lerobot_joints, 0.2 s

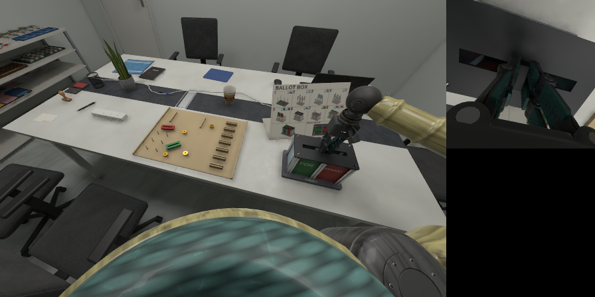R joints 103 104 79 130 -92 -93 57, 431 -559 179, 0 0 -100, 51 86 -1, 14. Torso joints 615. Base. Head -15 51. Camera 124 -21 708, 61 -16 -78, -26 -97 0
{"j1.pos": 102.6, "j2.pos": 103.7, "j3.pos": 79.3, "j4.pos": 129.6, "j5.pos": -91.6, "j6.pos": -93.3, "j7.pos": 56.6, "grip.pos": 12, "t1.pos": 614.9, "forward.pos": 0.0, "left.pos": 0.0, "turn_left.pos": 0.0, "pan.pos": -14.9, "tilt.pos": 51.0}

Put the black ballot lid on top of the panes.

{"j1.pos": 102.3, "j2.pos": 103.7, "j3.pos": 78.8, "j4.pos": 129.6, "j5.pos": -92.0, "j6.pos": -92.7, "j7.pos": 56.6, "grip.pos": 0, "t1.pos": 615.0, "forward.pos": 0.0, "left.pos": 0.0, "turn_left.pos": 0.0, "pan.pos": -14.8, "tilt.pos": 51.0}
